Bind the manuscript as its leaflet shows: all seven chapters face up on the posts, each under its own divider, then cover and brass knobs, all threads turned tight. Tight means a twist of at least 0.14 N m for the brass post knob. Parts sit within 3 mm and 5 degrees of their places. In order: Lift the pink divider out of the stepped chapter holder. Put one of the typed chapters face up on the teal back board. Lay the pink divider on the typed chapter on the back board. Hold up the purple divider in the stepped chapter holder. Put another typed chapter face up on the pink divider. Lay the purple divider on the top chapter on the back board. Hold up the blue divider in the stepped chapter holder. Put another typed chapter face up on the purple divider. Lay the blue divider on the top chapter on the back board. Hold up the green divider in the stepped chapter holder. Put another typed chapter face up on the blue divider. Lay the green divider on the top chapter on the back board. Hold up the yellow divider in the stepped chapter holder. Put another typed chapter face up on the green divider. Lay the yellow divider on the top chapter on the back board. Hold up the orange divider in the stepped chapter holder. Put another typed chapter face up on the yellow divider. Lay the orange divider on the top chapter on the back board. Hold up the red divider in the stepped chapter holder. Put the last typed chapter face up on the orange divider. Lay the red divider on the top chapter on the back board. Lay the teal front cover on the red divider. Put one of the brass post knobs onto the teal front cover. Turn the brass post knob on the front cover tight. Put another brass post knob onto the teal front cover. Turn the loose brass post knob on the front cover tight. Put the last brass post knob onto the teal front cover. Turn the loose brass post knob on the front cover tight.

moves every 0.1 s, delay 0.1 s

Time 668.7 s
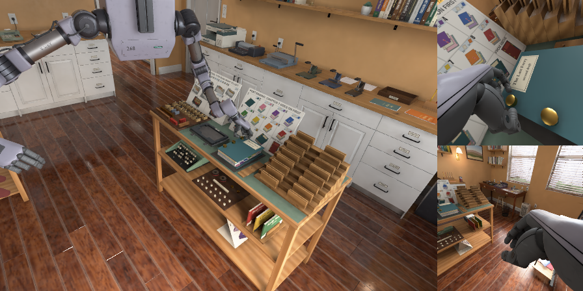C535 R365638410533585541590485458014t515532625i522562625m505561626r489540566l473537560e310588476 L554701569499600499401499486019t515477609i523430609m505457574r489460566l473462559e482624627

L498501499501448501500t500499500
L499501499501458501500t501495499i500505499m500500499r500500499l500500499
L499501500502470501500t500501500i500500501m500501500
L499501499502480501500t500499500i500502500r500500501l500500501
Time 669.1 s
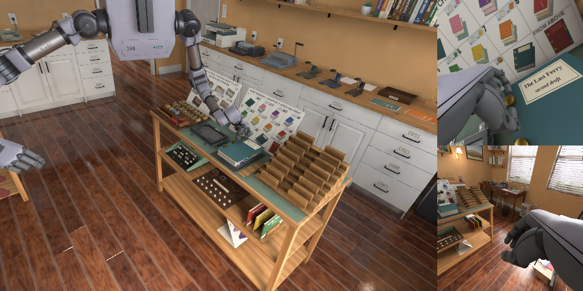C535 R365638410533585541590485458014t515532625i522562625m505561626r489540566l473537560e310588476 L553702568500600498436499423016t516475608i523432609m505456574r489460566l473462559e483633609

L499500500501489500500t500498501i500504501m500500501r500500501l500500501
L500500500500495500500
Lt500496500i500505500
Lt500496500i500505500
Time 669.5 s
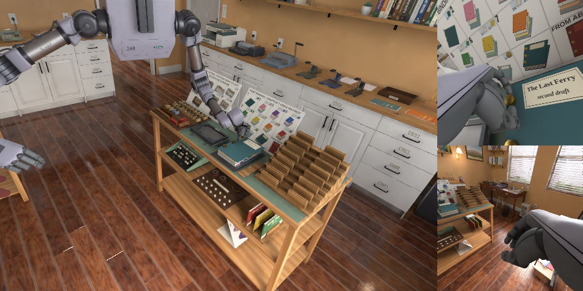C535 R365638410533585541590485458014t515532625i522562625m505561626r489540566l473537560e310588476 L553702568500600499453500412011t516473609i522437610m505457575r489460566l473462560e486634604

Li500500499
Lt500497498i499505497m500500499r500500499l500500499
L500500500500508500500t501492496i499510494m500500497r500500497l500500497
L501500501500530500500t502487494i499515492
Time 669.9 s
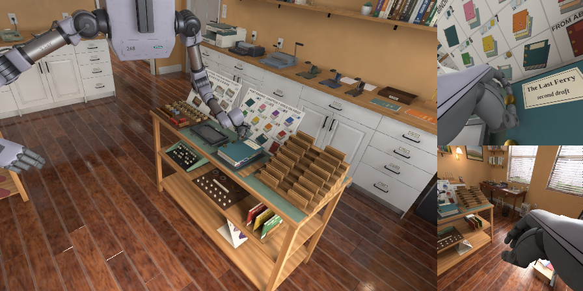C535 R365638410533585541590485458014t515532625i522562625m505561626r489540566l473537560e310588476 L553702568500600500452499412008t516470608i522438609m505457574r489460565l473462559e486634603

L501500501500550500500m500500497r500500497l500500497
L501500501500560500500t502486494i499515492m500500497r500500497l500500498
L501500501500562500500m500500497l500500498
L501500501500561500500m500500497r500500497l500500498
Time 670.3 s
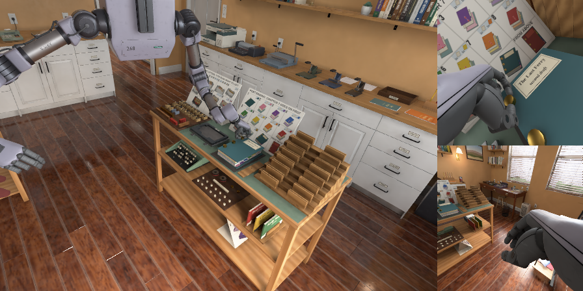C535 R365638410533585541590485458014t515532625i522562625m505561626r489540566l473537560e310588476 L554702568499600500407500464007t515470608i522440609m505456570r489460561l473462555e481630617

L501500501499562500500m500500497l500499498
L501500500499560500500m500500497r500499497l500499498
L501500500499557500500
L501500500499546500500m500500497r500499498l500499498
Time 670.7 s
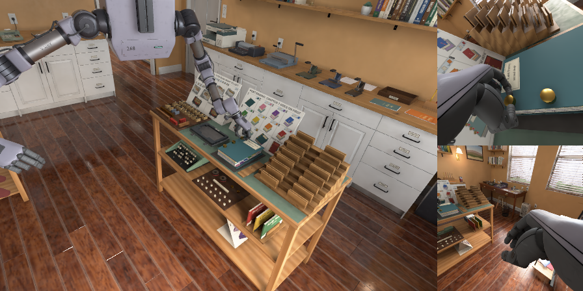C535 R365638410533585541590485458014t515532625i522562625m505561626r489540566l473537560e311588476 L554702568500600501408500540007t515470608i522440609m505456567r489460558l473462553e488616635

L501500500499537500500
L501500501500532501500
L502500501501532501500m500499499r500499499l500499499
L502500501501531501500
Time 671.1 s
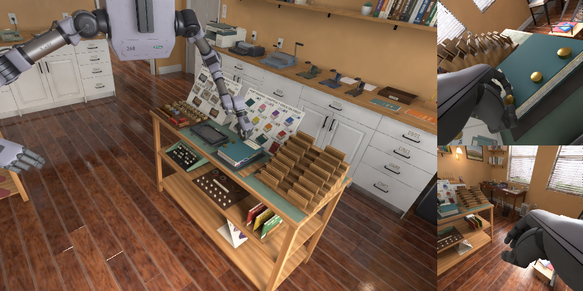C535 R365638410533585541590485458014t515532625i522562625m505561626r489540566l473537560e311588476 L554702568500600500451500587007t515470608i522440609m505456564r488459557l472461551e499608640

L502500501501531500500
L501500500501531500500
L501500500501532501500
L501500500500539501500
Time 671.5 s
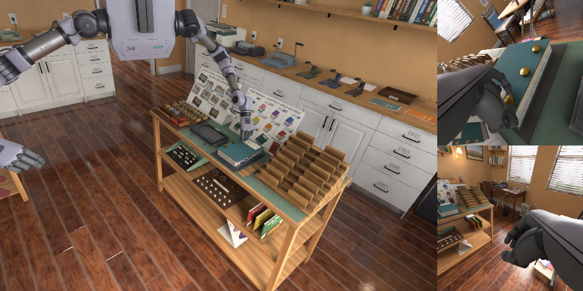C535 R365638410533585541590485458014t515532625i522562625m505561626r489540566l473537560e311588476 L554702567501600501493499600007t515470608i522440609m505455563r488458556l472460551e513600638

L501500499500545501500
L501500499500551501500
L501500499501557501500i499513493r500499500
L501500499501545501500t501493497i499507497
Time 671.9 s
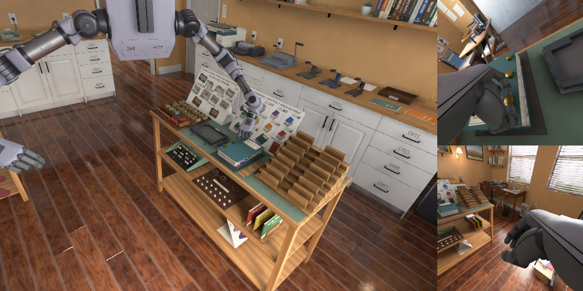C535 R365638410533585541590485458014t515532625i522562625m505561626r489540566l473537560e310588476 L554702567501600500556500583007t515470608i522440609m505455563r488458556l472460551e520604628

L501500499501524501500t500501500i500501500r500501500
L501499499i500499500r500501500
L501499499500500500500t500499500i500501500
L501499500500484500500t500499500i500501500
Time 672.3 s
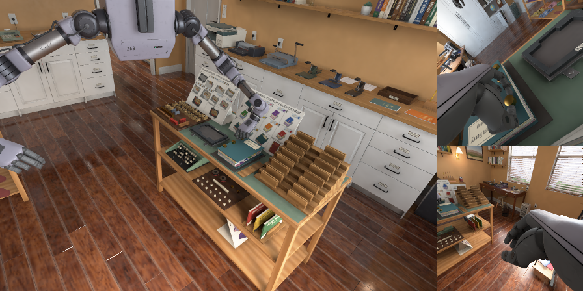C535 R365638410533585541590485458014t515532625i522562625m505561626r489540566l473537560e310588476 L554702567500600500579500561010t515472608i522439610m505455563r488458556l472460551e520610619

L501498500500460500500t500501500i500500499
L501498502500448500500t500504501i501496499
L501499502500449500500t500508500i501490499m500501504r500501504l500501503
L500500501500453500500t500506500i501490499m500500506r500501505l500501504
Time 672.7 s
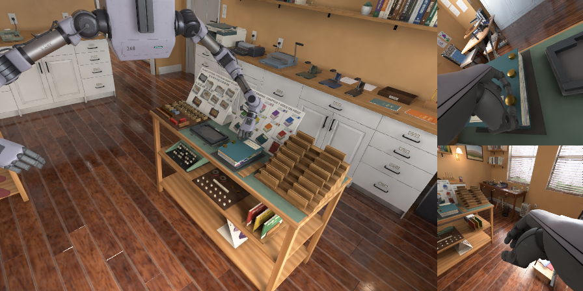C535 R365638410533585541590485458014t515532625i522562625m505561626r489540566l473537560e310588476 L554702568500600501536499593014t515474609i522436609m505456563r488458556l472460551e520603629

L499500501499459500500t500502499i500495500m500500506r500501505l500501504
L499500501499465499500t500499500m500500506r500501506l500501505
L500500501499469499500i500501501m500501505r500501505
L499500500499470499500l500501503
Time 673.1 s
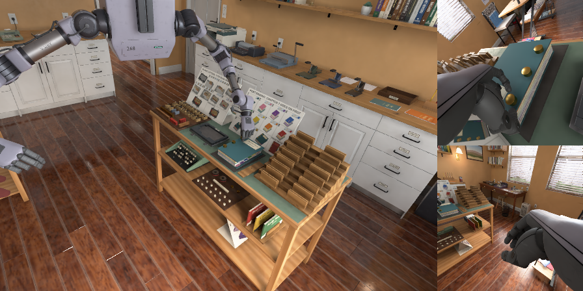C535 R365638410533585541590485458014t515532625i522562625m505561626r489540566l473537560e310588476 L555702568500600501481499598021t515478608i523429609m505456571r489460563l473462557e513599638

L499501500499469499500i500501500m500500502l500501502
L498500499499467499500r500500501
L499501500500467499500
L499501501500465499500
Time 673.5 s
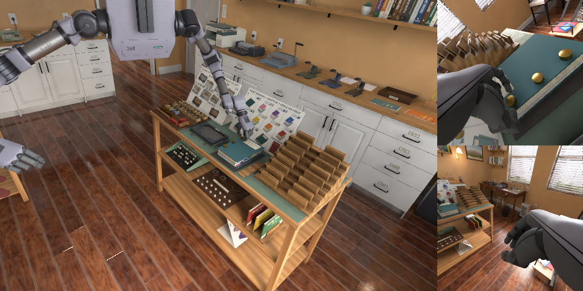C535 R365638410533585541590485458014t515532625i522562625m505561626r489540566l473537560e310588476 L554701568499600500441499580020t515478609i523430609m505457574r489460566l473463559e500607640

L499501501500456499500
L499501501500447499500
L500501500500441499500
L500500500501439499500t500499500i500501500
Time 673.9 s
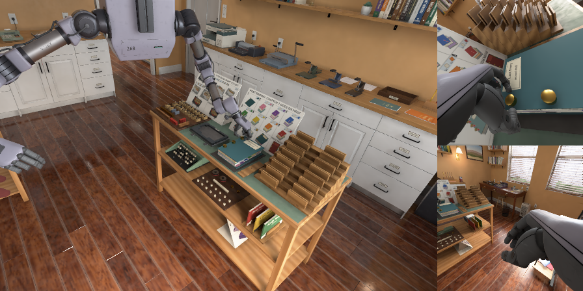C535 R365638410533585541590485458014t515532625i522562625m505561626r489540566l473537560e310588476 L554702568499600500404499527020t515478609i523430609m505456574r489460566l473463559e488616636

L499500499501438500500
L498501500501438500500t501495498i500505498m500500499r500500499l500500499
L498502500501445500500t500498499i500502500m500500501r500499500l500499500
L498502499502455501500t500497499i500503499m500500499r500500499
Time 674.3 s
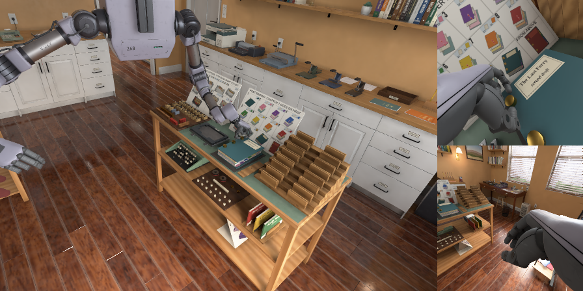C535 R365638410533585541590485458014t515532625i522562625m505561626r489540566l473537560e310588476 L554702568500600498418499443015t516475608i523433608m505456574r489460566l473463559e481630618

L499501500502466501500t500502501i500499501m500500501r500500501l500500501
L499500499501476501500t500501500i500500501
L499500500501486501500t500496499i499505499m500500499r500500499l500500499
Lt500498500i500502500m500500499r500500499l500500499
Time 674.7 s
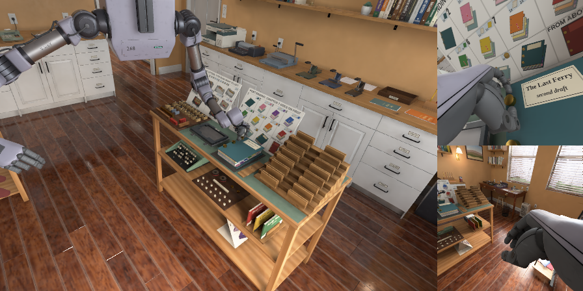C535 R365638410533585541590485458014t515532625i522562625m505561626r489540566l473537560e310588476 L553702568500600499451499413015t516475608i523433609m505457575r489460566l473462560e485634605

L500500500501498500500t500496501i500504501m500500499r500501500l500501500
Li500504501m500500501r500500501l500500501
L500500500500500500500t500497500
Lt500501499i500502499
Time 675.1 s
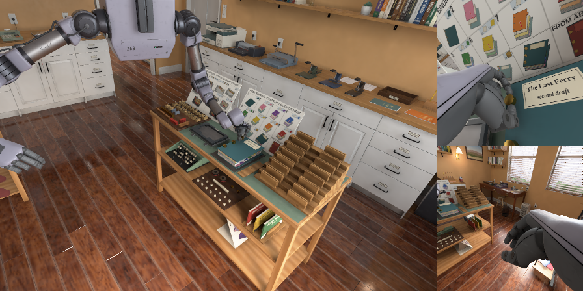C535 R365638410533585541590485458014t515532625i522562625m505561626r489540566l473537560e310588476 L553702568500600500453500412009t516471609i522438610m505457574r489460566l473462560e486634603

L500500500500503500500t501496498i500506497m500500498r500500498l500500498
L500501500500522500500t501490496i499510494m500500497r500500497
L500501501500546500500t501487495i499512493m500500497r500500497l500500497
L500500502500558500500i499512493m500500497r500500497
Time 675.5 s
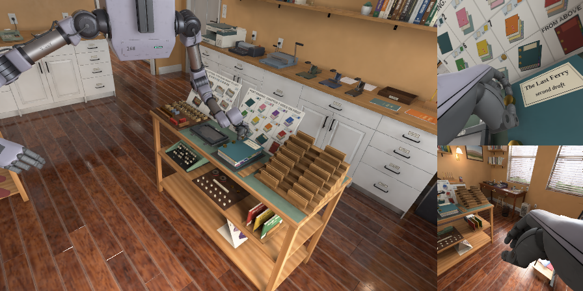C535 R365638410533585541590485458014t515532625i522562625m505561626r489540566l473537560e310588476 L553702568500600500436500423007t516470608i522439609m505456572r489460564l473462558e484634606

L500500502500562500500t502487495i499513493m500500497r500500497l500500498
L501500502500562500500m500500497r500500497l500500498
L501500502500562500500t502486494i499514492m500500497r500500497l500500498
L501500501499561500500m500500497r500499497l500500498
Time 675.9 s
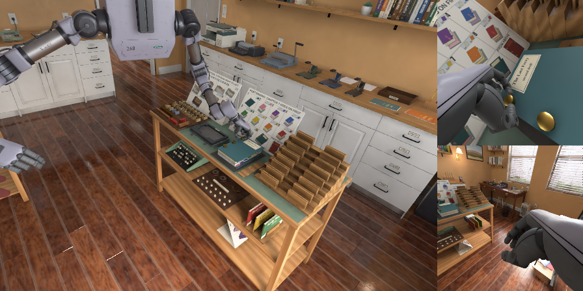C535 R365638410533585541590485458014t515532625i522562625m505561626r489540566l473537560e310588476 L554702568500600501400500501007t516470608i522439609m505456568r489460560l473462555e482625626

L501500501499559501500
L501500501499550500500m500500497r500499498l500499498
L502500501499540500500
L502500501500534500500
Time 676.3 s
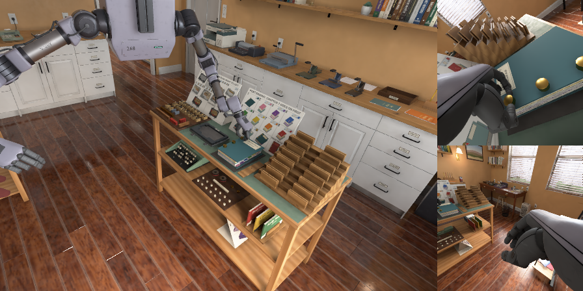C535 R365638410533585541590485458014t515532625i522562625m505561626r489540566l473537560e311588476 L554702568500600500429500571007t515470608i522439609m505456565r488459557l473462553e493612638

L502500501500532500500m500499498r500499499l500499498
L502500501500531500500
L502500501501531500500
L502500501501530500500
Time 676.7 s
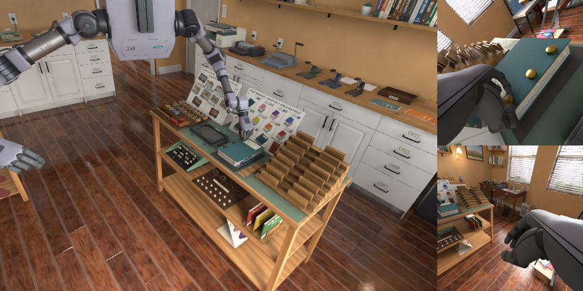C535 R365638410533585541590485458014t515532625i522562625m505561626r489540566l473537560e311588476 L554702568501600500468500595008t516470608i522439609m505455562r488458556l472460551e505604640

L502500501501530501500
L502501500501536501500
L502500499500543501500
L502500499500549501500
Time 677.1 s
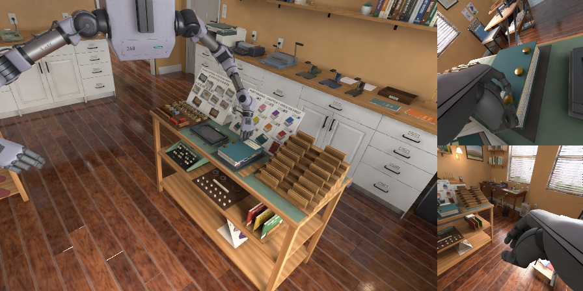C535 R365638410533585541590485458014t515532625i522562625m505561626r489540566l473537560e311588476 L554703568501600501517499599008t516470608i522439609m505455562r488458556l472460551e517599635

L501500499500553500500
L501500498500551500500t501491497i499510496
L501500498500533501500t500498499i500502499
Lt500501500i500499500
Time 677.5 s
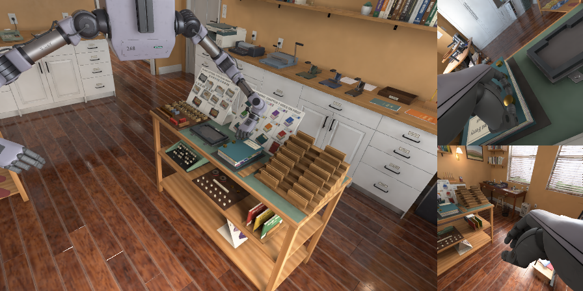C535 R365638410533585541590485458014t515532625i522562625m505561626r489540566l473537560e310588476 L554702567501600500576500565008t516470608i522439609m505455562r488458556l472460551e520608622

L501499499
L501499499501492500500
L501499500501470500500
L501498501500451500500t500502500i500498500
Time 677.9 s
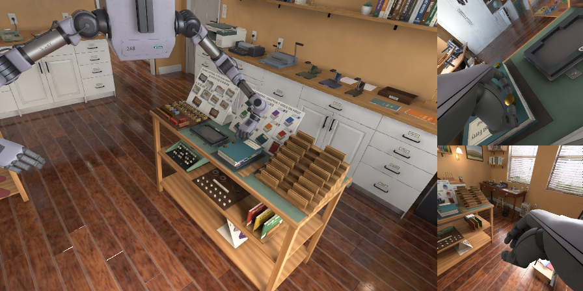C535 R365638410533585541590485458014t515532625i522562625m505561626r489540566l473537560e310588476 L554702567501600500573499568010t516472608i522438609m505455562r488458556l472460551e521610619

L500499503499448500500t500507500i501492500m500501502r500501502l500501502
L500500502499451500500t500508501i501491500m500501506r500501505l500501504
L499500501500457500500t500504500i501495500m500500507r500502506l501502505
L499500500499463499500t500499500m500500506r500501506l500501505
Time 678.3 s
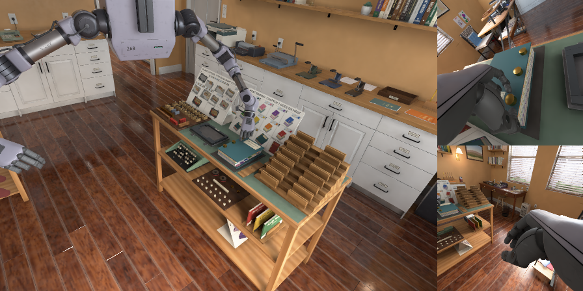C535 R365638410533585541590485458014t515532625i522562625m505561626r489540566l473537560e310588476 L555702568500600501511499599021t516479608i523429610m505456566r488459559l473462554e519600633

L499500500499468499500t500498500m500500506r500501505l500501504
L499500500499469499500l500500503
L499500500499470499500m500500503
L499500500499469499500r500500501
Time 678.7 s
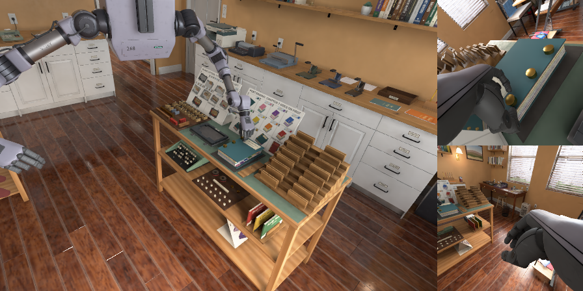C535 R365638410533585541590485458014t515532625i522562625m505561626r489540566l473537560e310588476 L554702568499600501464499593019t516477608i523429609m505456573r489460565l473463559e508602639

L499500500500468499500
L499501500500468499500
L499501501500462499500
L500501501500452499500
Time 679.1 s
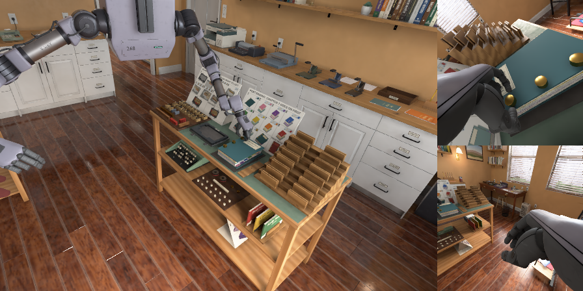C535 R365638410533585541590485458014t515532625i522562625m505561626r489540566l473537560e310588476 L554702568499600500427499568019t516477608i523429609m505456574r489460566l473463559e495610639

L500500500500444499500
L499500499500439499500
L499500500501438499500t500498500i500503500
L498501500501438500500t500497499i500503499
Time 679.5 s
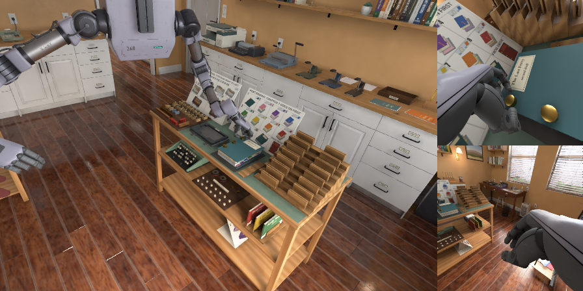C535 R365638410533585541590485458014t515532625i522562625m505561626r489540566l473537560e310588476 L554702568499600499400499494019t516477608i523430609m505456574r489460566l473463559e484621630

L498502500501441500500t499500500i500501500
L498502499502449501500t500500499i500502500
L499501499502459501500t501495499i500506498m500500498r500499498l500500499
L499500499502472501500t500499500i500501500m500500501r500499500l500500501
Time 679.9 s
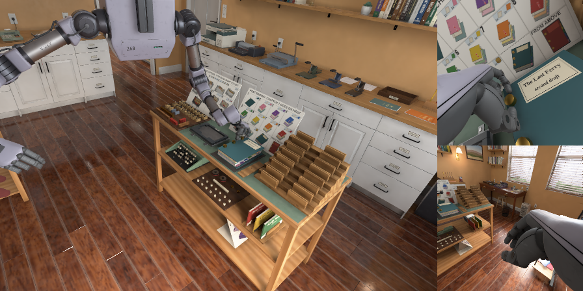C535 R365638410533585541590485458014t515532625i522562625m505561626r489540566l473537560e310588476 L553702568500600499434499425016t515475608i523433609m505456574r489460566l473463559e482632611

L499500500501482501500t500497500i500502500m500500499r500500499l500499500
L499501500501491501500t499502501i500499502m500500501r500501501l500500501
Lt500498501i500504501
L500500500t500497500i500504500r500500501
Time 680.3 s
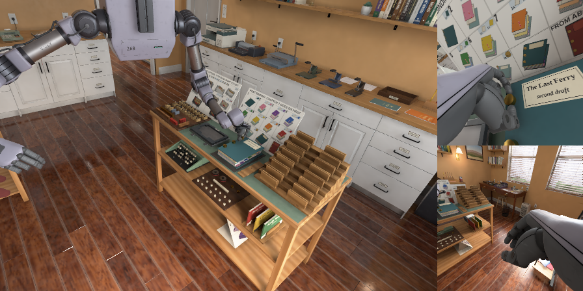C535 R365638410533585541590485458014t515532625i522562625m505561626r489540566l473537560e310588476 L553703568500600500453500412012t515473608i523435610m505456574r489460566l473462559e486634603

L500500501500500500500t500496500i499505500
Lt500496500i500500499
L500500500t501498499i500504498l500500499
L500500500500511500500t501492496i499509495m500500497r500500497l500500498
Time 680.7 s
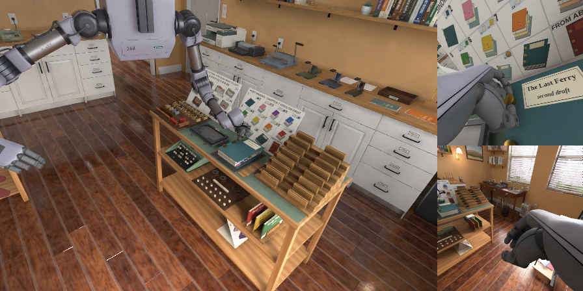C535 R365638410533585541590485458014t515532625i522562625m505561626r489540566l473537560e310588476 L553703568500600500453499412009t515470609i522437610m505456574r489460566l473463560e486634603

L501500501500534500500t502487494i499514493l500500497
L501500501500553500500i499514493m500500497r500500497
L501499501500561500500t502486494i499514493m500500497r500500497l500500498
L501499501499562500500m500500497r500500497l500500498
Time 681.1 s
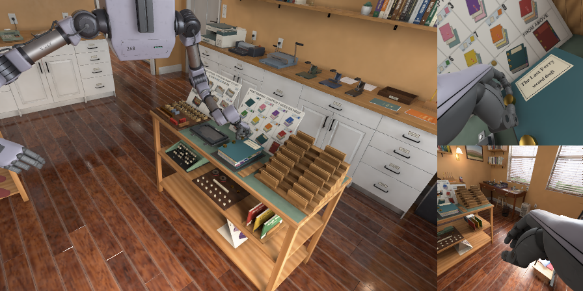C535 R365638410533585541590485458014t515532625i522562625m505561626r489540566l473537560e310588476 L554703568499600500414500448007t515469608i522439609m505456571r489460563l473463557e482632612

L501499501499562500500m500500497r500500497l500500498
L501500501499561500500m500500497r500499497l500500498
L501500500499558500500
L501499500499553500500m500500497r500499497l500499498
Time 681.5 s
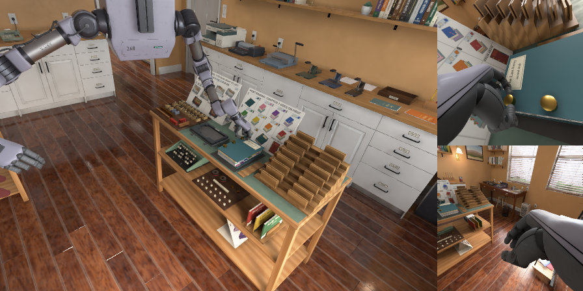C535 R365638410533585541590485458014t515532625i522562625m505561626r489540566l473537560e311588476 L554703568500600501406500533006t514469608i522440609m505456567r488459559l473462554e485619632

L501499500499545500500
L502499500500536500500
L502499500500533501500t504486493m500499498r500499499l500499498
L502499500500532501500
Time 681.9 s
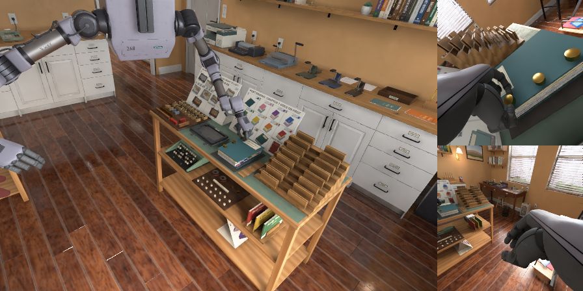C535 R365638410533585541590485458014t515532625i522562625m505561626r489540566l473537560e311588476 L554703568500600500442500582006t514469608i522440609m505456564r488459556l473462552e496610639

L502500500500531500500
L502499500501531500500
L501499500501531501500
L501499499501534501500
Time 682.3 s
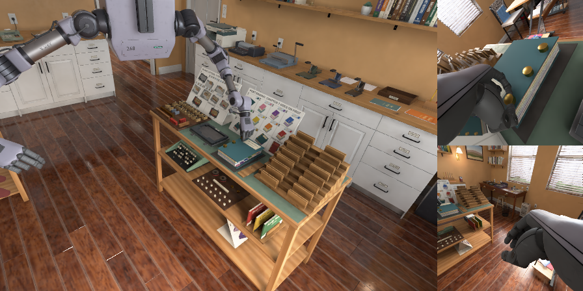C535 R365638410533585541590485458014t515532625i522562625m505561626r489540566l473537560e310588476 L555703568501600501483500598006t515469608i522440609m505455563r488458556l472461551e510602638

L501499499500540501500
L500498498500545501500
L500498498500552501500
L500499498500557501500t502487494i499512494r500499500l500499500
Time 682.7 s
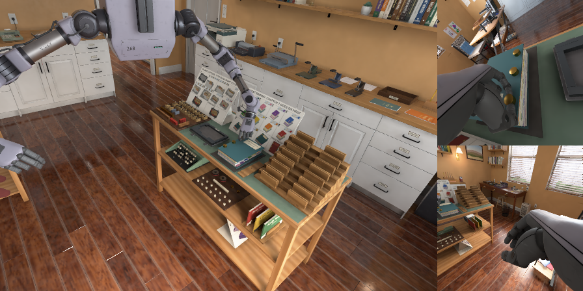C535 R365638410533585541590485458014t515532625i522562625m505561626r489540566l473537560e310588476 L554703567501600500541499591006t515469608i522440609m505455563r488458556l472461551e519602631

L500498498500543501500t501494498i500506498
L500498498501521501500t500501500i500501500r500501500l500501500
Li500499500r500501500l500501500
L500498500501500501500t500498499i500501499
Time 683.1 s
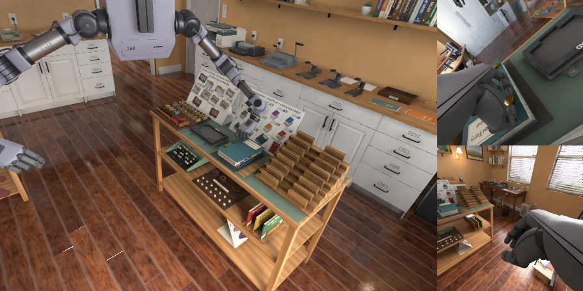C535 R365638410533585541590485458014t515532625i522562625m505561626r489540566l473537560e310588476 L554703567501600500579500561009t515471609i522439610m505455563r488458556l472461551e520611618

L501498500500482500500t500498499i500501499
L501498501500458500500t500499499i500500499
L500498502500446500500t500503499i500496499
L500499502500447500500t501508499i501491499m500501505r500501504l500501503
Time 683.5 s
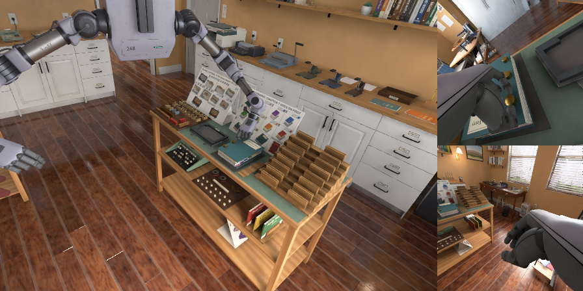C535 R365638410533585541590485458014t515532625i522562625m505561626r489540566l473537560e310588476 L554702567500600501552499586010t515471608i522438609m505455563r488458556l472461551e520606624

L500500501499452500500t501507501i501490500m500500506r500501505l500501505
L500500501499459500500t500503501i500495501m500500506r500501505
L499499501499465499500m500500506r500501506l500501505
L499499500499469499500i500501500m500501505r500501505
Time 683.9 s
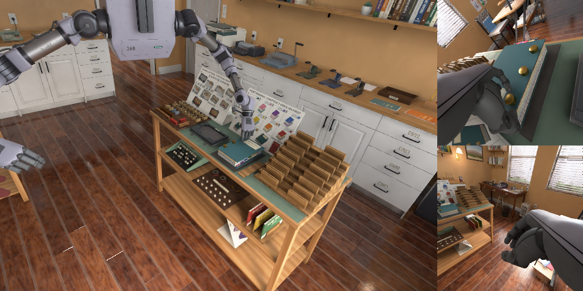C535 R365638410533585541590485458014t515532625i522562625m505561626r489540566l473537560e310588476 L555702568499600501490498599021t515478609i523429609m505456569r489459561l473462556e516599636

L499500499499470499500i500501500l500500503
L499500500499469499500
L499500500499468499500m500500501r500500501
L499501500500468499500
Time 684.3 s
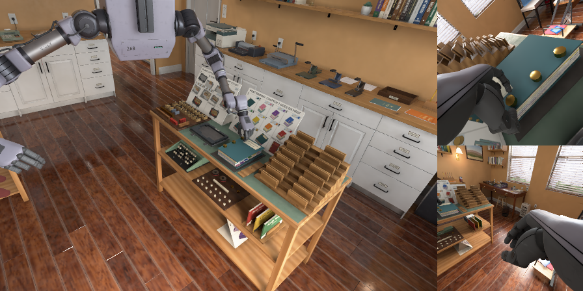C535 R365638410533585541590485458014t515532625i522562625m505561626r489540566l473537560e310588476 L555702568499600501453499588020t515478609i523430609m505457574r489460565l473462559e503605640

L500501500500466499500
L499501500500457499500
L499501500500446499500
L499500499500440499500
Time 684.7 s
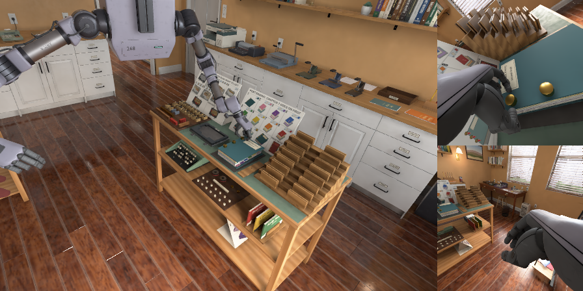C535 R365638410533585541590485458014t515532625i522562625m505561626r489540566l473537560e310588476 L554702569499600500411499545019t515478609i523430609m505457574r489460566l473462559e491613638

L499500499500438499500t500499500i500502500
L499501500501438500500
L498501500501439500500t501494498i500506498m500500498r500500498l500500499
L498501499502447500500t500498500i500501500m500499500r500499500l500500501
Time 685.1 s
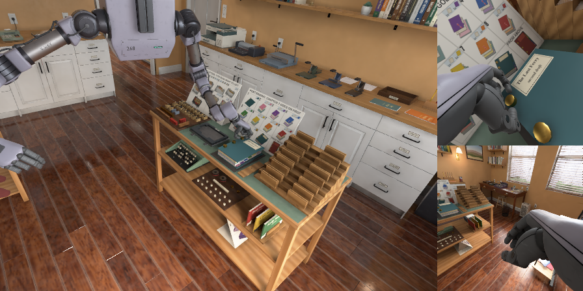C535 R365638410533585541590485458014t515532625i522562625m505561626r489540566l473537560e310588476 L554702568500600499409499458018t515477609i523432609m505457574r489460566l473462559e481627622

L498502499502457501500t501497499i500504499m500500499r500500499l500500499
L499501500501468501500t500502501i500498501m500500501r500500501l500500501
L499500500501477501500t500501500i500501500l500501500
L499500500501488501500t500495498i500506498m500500498r500500499l500500499
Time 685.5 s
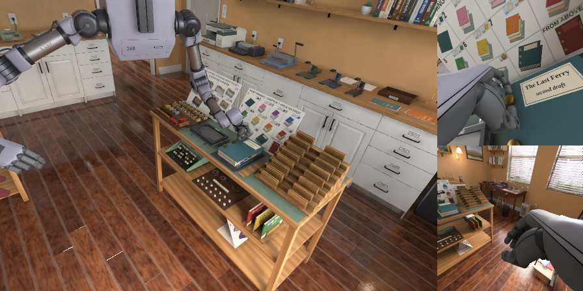C535 R365638410533585541590485458014t515532625i522562625m505561626r489540566l473537560e310588476 L553702568500600499446499416014t516474608i523434609m505456574r489460566l473462559e484634606

Lt500498500i500503500m500500501r500500501l500499500
L500501500t500496501i500504501m500500501l500500501
L500501500500499500500i500498501r500500501l500500501
Lt499497501
